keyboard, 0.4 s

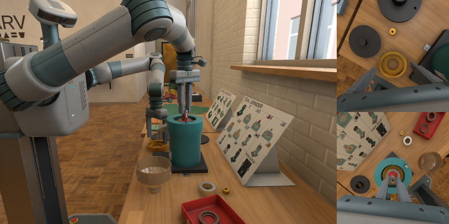R 66 200 831, 0 100 0, -80 0 -60, 26. L -67 394 1008, 0 100 0, 65 0 -76, 126. Base. Camera 449, 0 24 97, 100 2 0

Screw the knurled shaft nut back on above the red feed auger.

R> q11 z10
